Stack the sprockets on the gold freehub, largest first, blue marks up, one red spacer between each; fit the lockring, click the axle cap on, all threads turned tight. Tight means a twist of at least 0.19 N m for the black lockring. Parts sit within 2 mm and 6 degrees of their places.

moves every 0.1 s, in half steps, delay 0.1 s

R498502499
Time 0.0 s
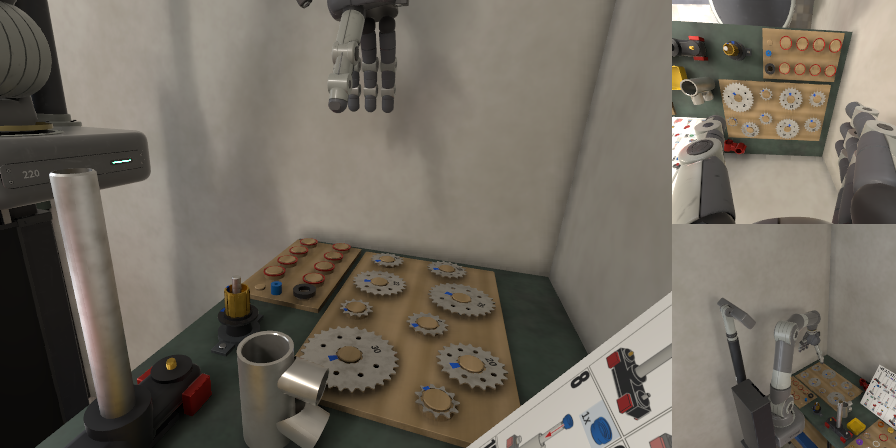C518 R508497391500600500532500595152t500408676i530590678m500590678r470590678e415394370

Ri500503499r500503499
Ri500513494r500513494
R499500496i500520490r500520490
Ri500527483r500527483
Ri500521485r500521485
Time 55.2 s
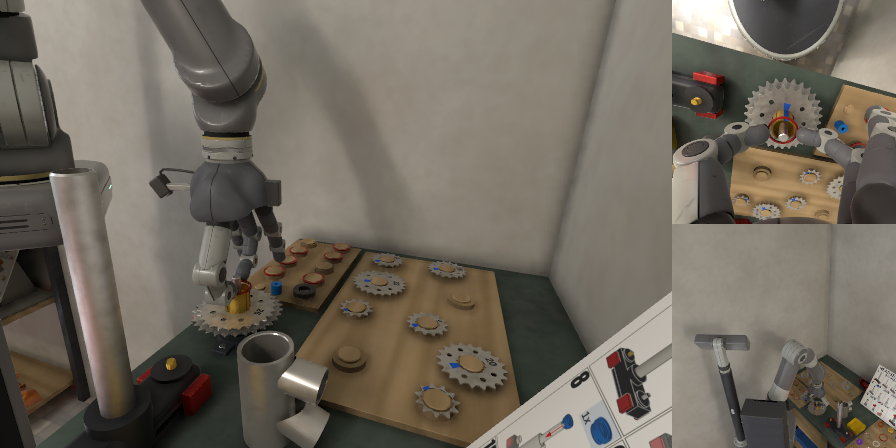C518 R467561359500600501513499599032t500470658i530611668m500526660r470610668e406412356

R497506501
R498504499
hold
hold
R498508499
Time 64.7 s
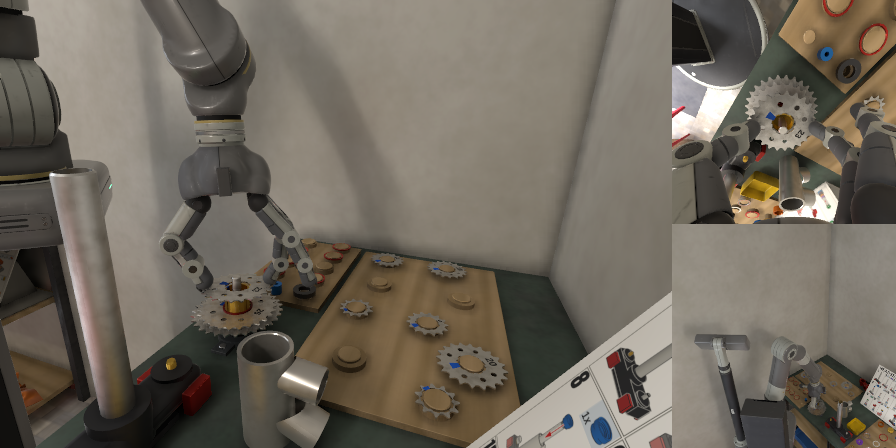C518 R467556360508599494596494526065t500457669i530595676m500545678r470595676e401408368

R498504495
R499502493504500500500
R498502495508500502500
R498502495512500504500
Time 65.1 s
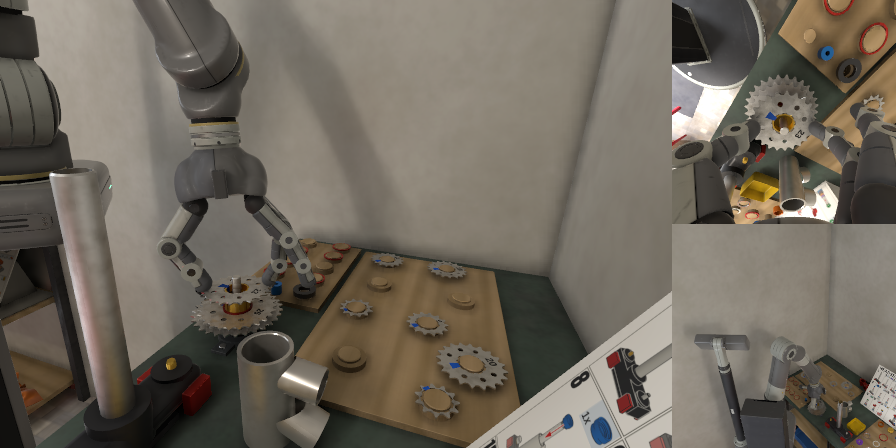C518 R467557359509600496596492526065t500457669i530595676m500545678r470595676e401408368

R500502496510500503500
R499500497506500501500
hold
hold
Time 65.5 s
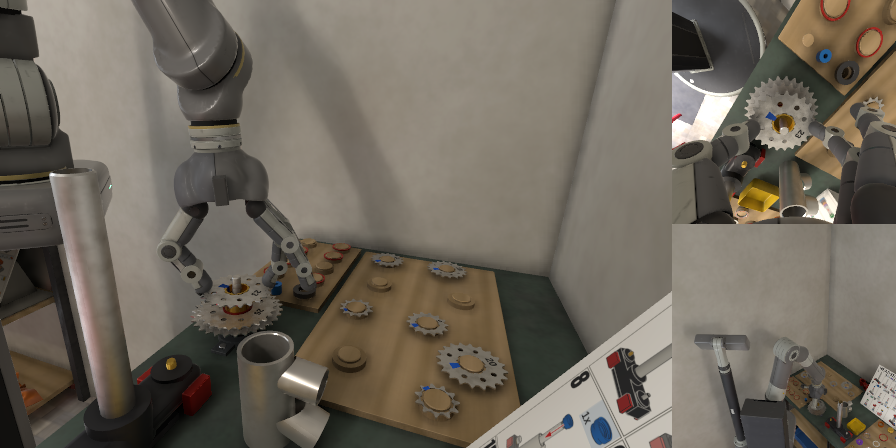C518 R467557359507600502597493525065t500456669i530595676m500544678r470595676e402409365

R498508499
R498514499
R498518499
R496518498
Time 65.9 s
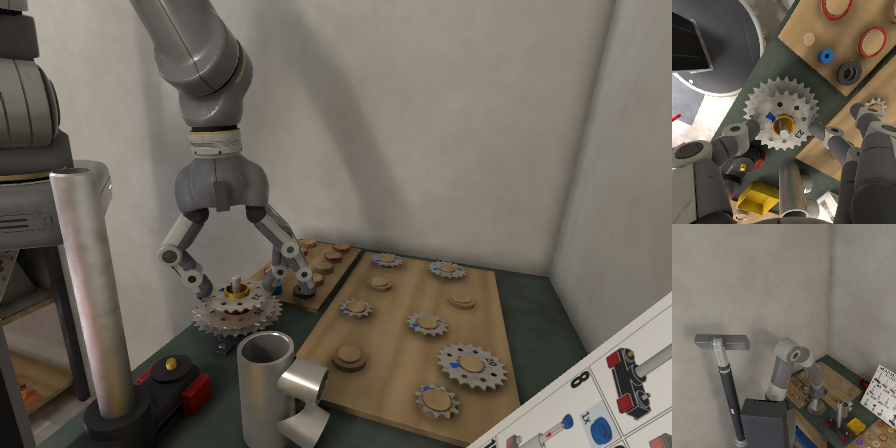C518 R467559359507600502596493525065t500456669i530595676m500544678r470595676e403409364

R498518499
R498518499
R499512497
R497506496t500506499m500489498
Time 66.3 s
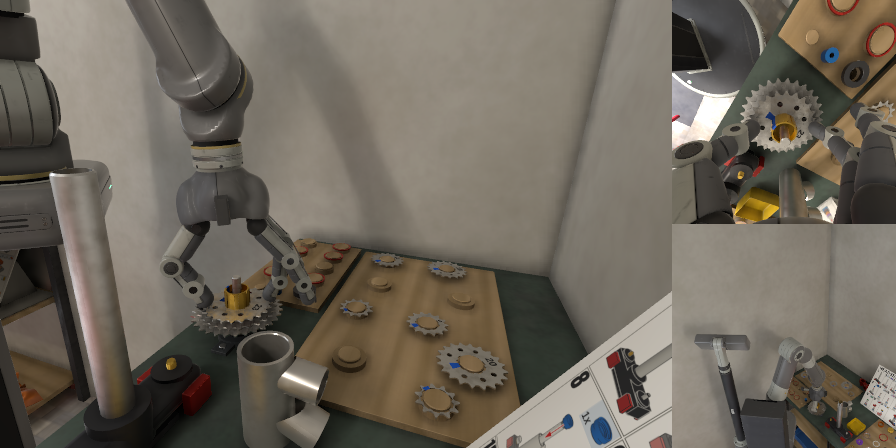C518 R467563359507600502597493525065t500456669i530595676m500544678r470595676e407411361

Rt500502500m500496500
R496498498t500499501m500501500
Rt500498504m500503501
R496498498t500496505m500504500
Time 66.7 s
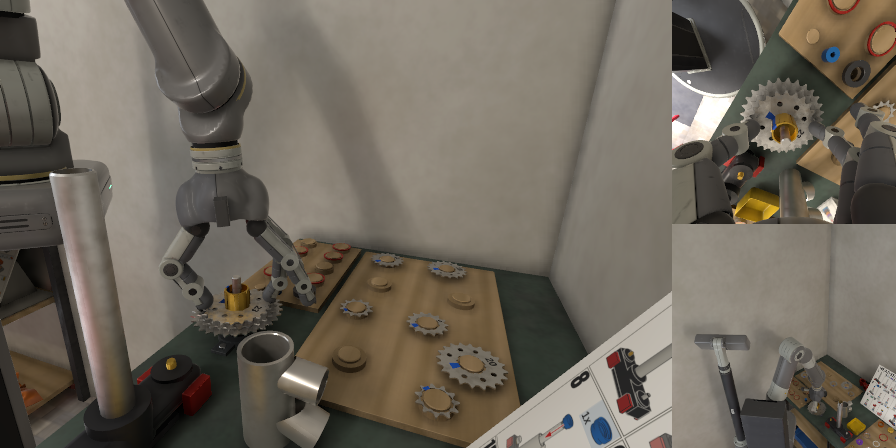C518 R467563359507600502596493525066t500456670i530595676m500545678r470595676e407411361

R495496497t500495505m500505500
R495494497t500499499i500530481m500496494r500530481
R496482500t500508491m500488484
R498468499500496500500t500512484m500487483
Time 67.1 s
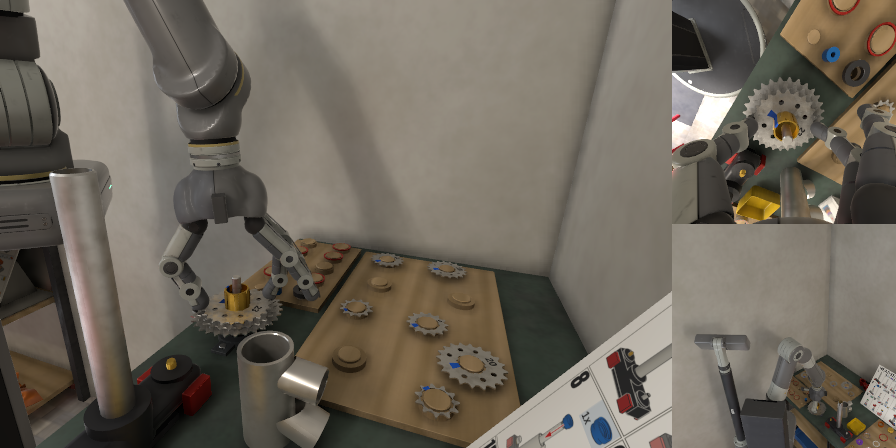C518 R467562359507600502597493525067t500454673i530612667m500544675r470611668e406410362

R498458499500484500500t500509490m500499500
R499454502498472499500t500503497i500498501m500497502r500499501
R503458511498466499500t500498499i500501499m500497496r500501499
R508468520497466501500t500498499m500498493
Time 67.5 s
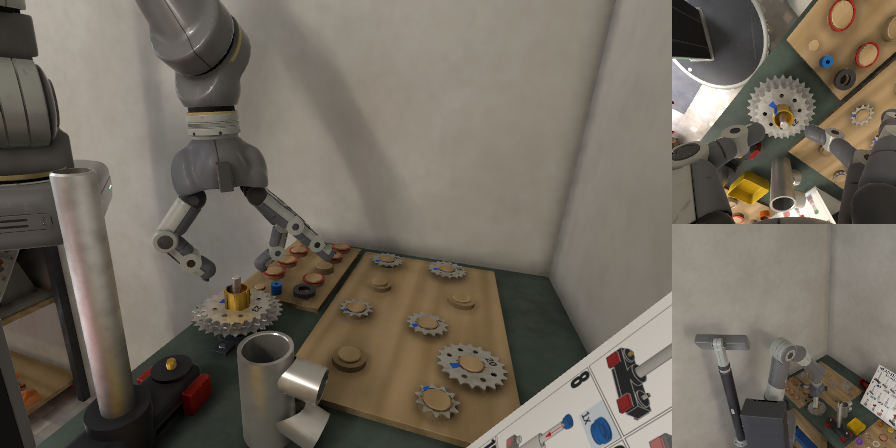C518 R467552359507600502592493540048t500464662i530622659m500536667r470623658e398408367

R514482530499464502500t500499497i500502498m500499495
R519494537499464502500t500501497
R519502542498466499500t500500502m500499499
R519504542498466499500t500503501i500496504m500494498r500499500
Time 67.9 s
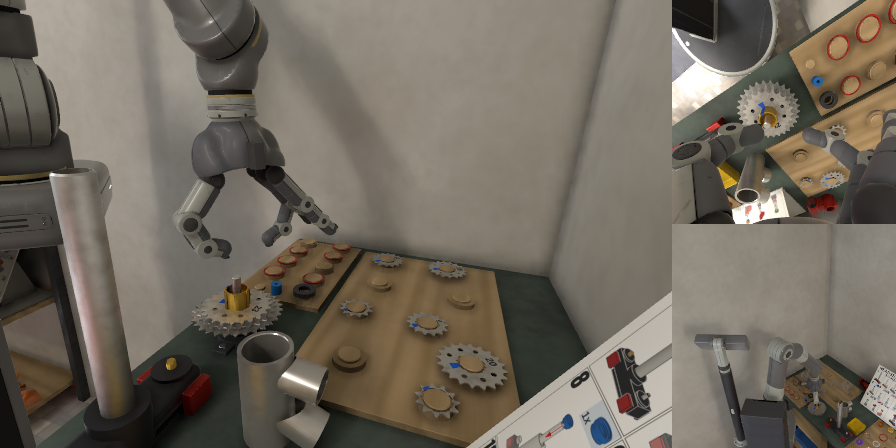C518 R471549367506600502577494563046t500464657i530624657m500533660r470622659e397407370

R518506539498464499500t500500501i500501500m500498499r500502498
R518508539500464500500t500501498m500501500r500505496
R518510539500464500500t500500499m500503501r500505496
R519510542498466499500r500503497
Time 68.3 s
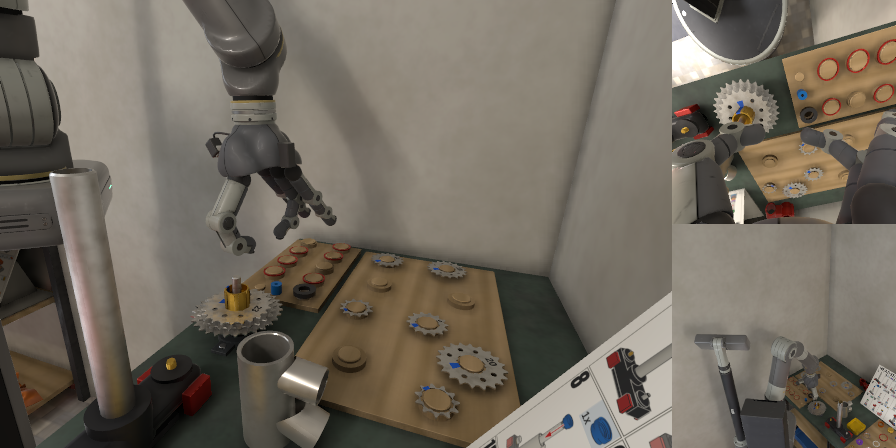C518 R475550376505600502557495582043t500465658i530624658m500531659r470623659e402408368

R518510539498466499500e543516478
R518510539498464499500r500501499
R519510537500464500500r500504496
R518510539500466500500r500504496
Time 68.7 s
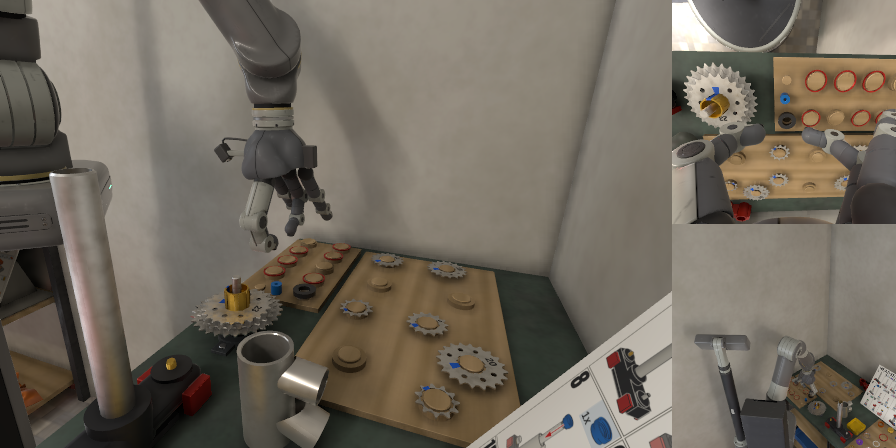C518 R480552385505600502532497595045t500465658i530623658m500533660r470622660e408411365

R520510540498466499500
R517510541498464499500
R517510541500464500500r500504496
R518510539500464500500
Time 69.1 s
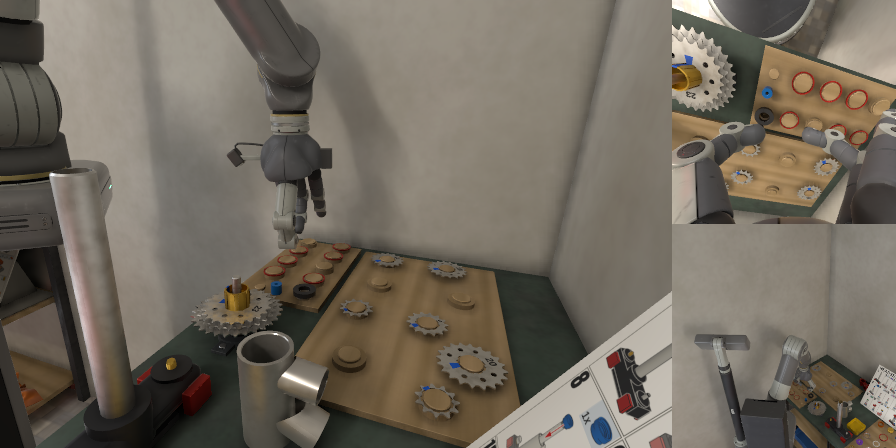C518 R484555394504600502505498600045t500465658i530623658m500533660r470622660e416414363

R521510538498466499500
R518512539498466499500
R517512541500464500500
R520510540500464500500
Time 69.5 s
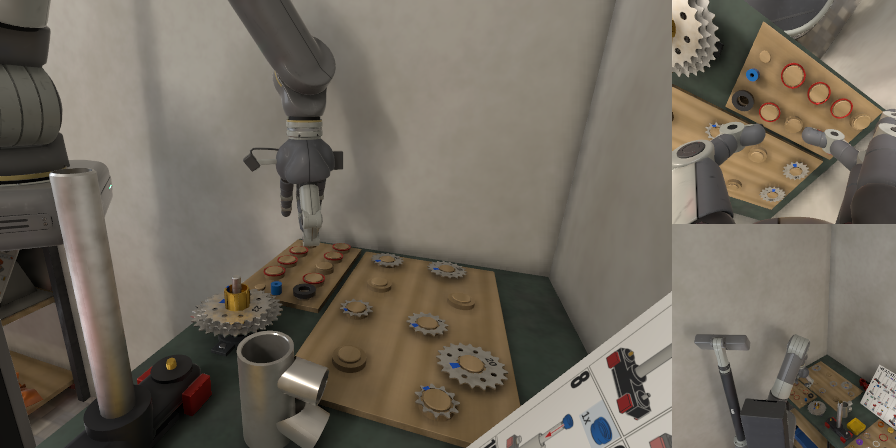C518 R489557403503600502478499598045t500465658i530623658m500533660r470622660e425418363

R520510540500466500500
R518510539500466500500
R518510539500464500500
R520510540501464498500
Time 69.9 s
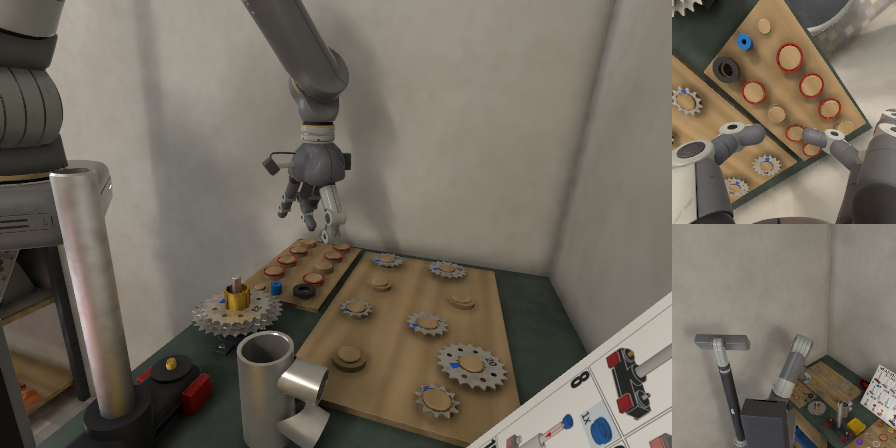C518 R494559412502600502452499588045t500465658i530623658m500533660r470622660e433422363

R518512539499466497500
R518512539498466499500
R520510540500464500500
R520510540500464500500e546538506
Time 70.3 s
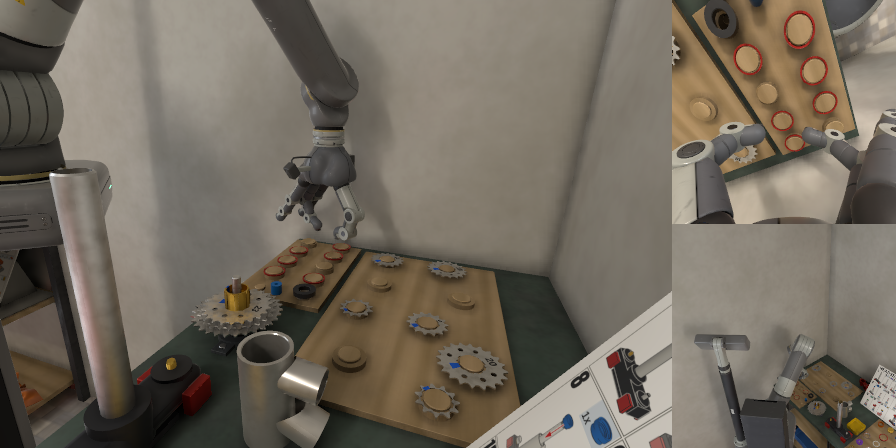C518 R498561421501600501430500571045t500465658i530623658m500533660r470622660e441428365

R518510539500466500500
R517512541500466500500
R518514539501464498500
R517518536501466498500
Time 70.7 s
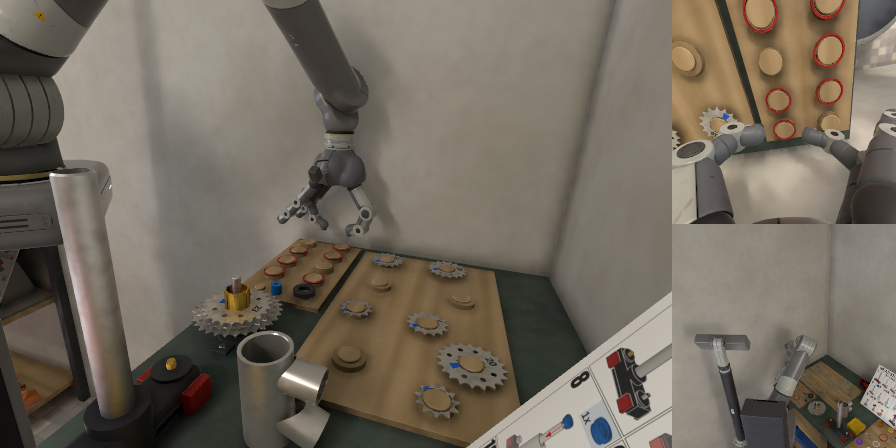C518 R503564430500600502413500549045t500465658i530623658m500533660r470622660e449434367

R511526526500472500500
R508530515500478500500
R501520507501488498500
hold
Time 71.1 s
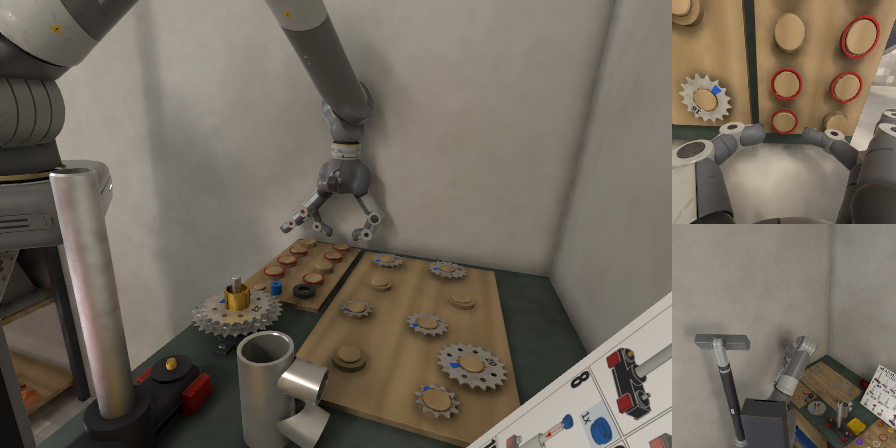C518 R506569436500600502405499531045t500465658i530623658m500533660r470622660e455441370

R496500498
hold
R498504499
R498514499
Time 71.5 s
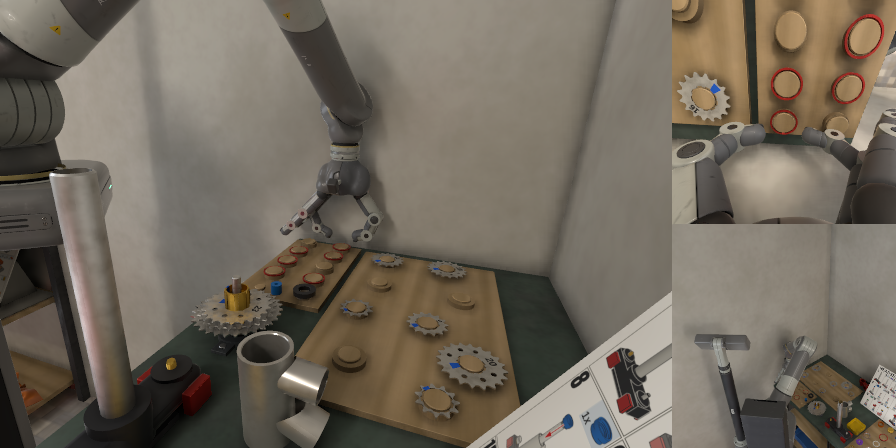C518 R506570436501600502405500531045t500465658i530623658m500533660r470622660e455441370

R496524498
R496524498
R497518501
R497510501
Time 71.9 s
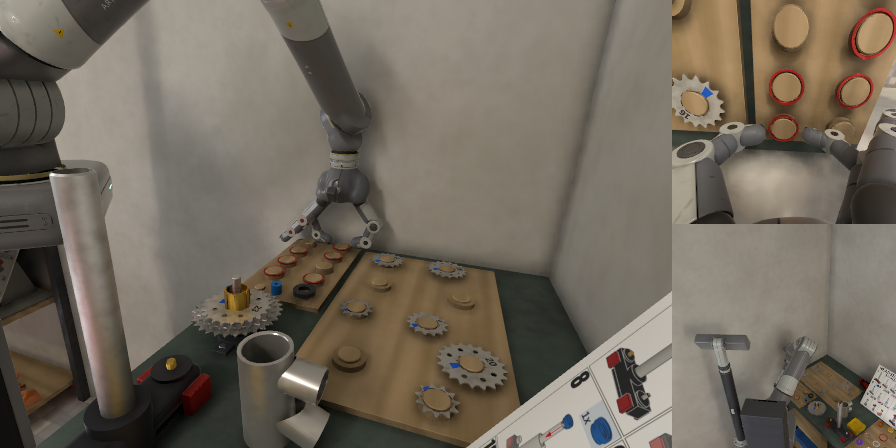C518 R505574435501600502405500531045t500465658i530623658m500533660r470622660e457443371

R498506499
hold
R498500499
Rt500502500m500496500r500503497
Rt500510500m500490500
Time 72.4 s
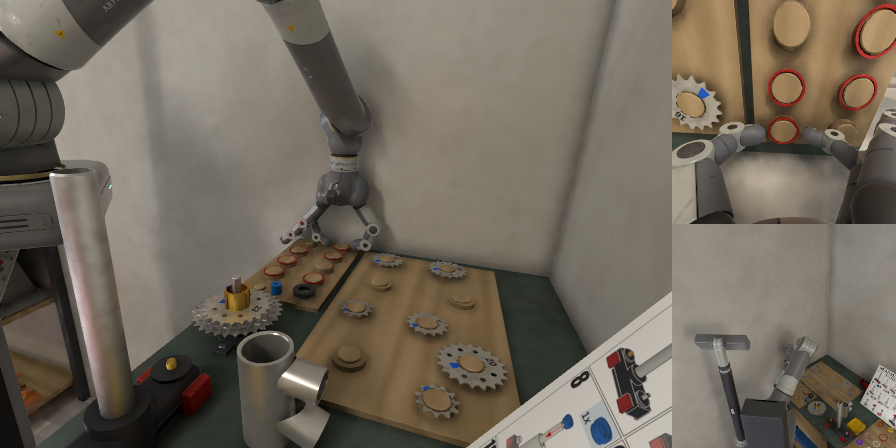C518 R505575436501600502405500531045t500465658i530623658m500533660r470622660e457443371

Rt500507500m500495500
Rt500505500m500495500
Rt500499499m500498499
Rt500500499i500499501m500496499r500501499
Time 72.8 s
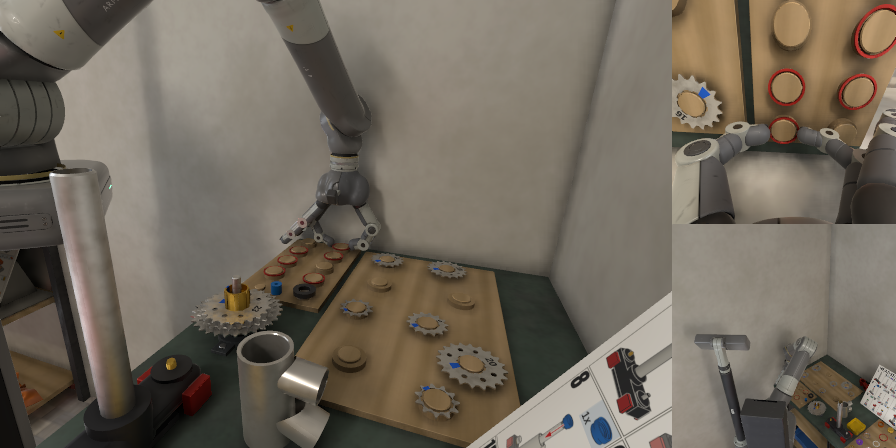C518 R505575436501600502405500531033t500471658i530623658m500527660r470621660e457443371

Ri500497503r500499501
R498500499t500502499i500495504r500498502
R498498499m500497499
R498492499i500497503r500498501
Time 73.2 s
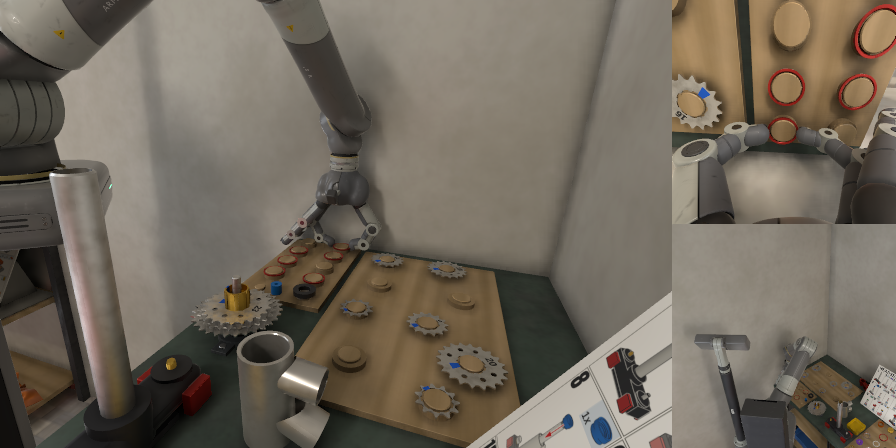C518 R505575436501600502405500531033t500470658i530620661m500526660r470619662e457443371

R496486498i500495503m500496499
R493476492500504500500i500497502r500498501
R490466481500510500500i500500499r500495504
R480464460500520500500
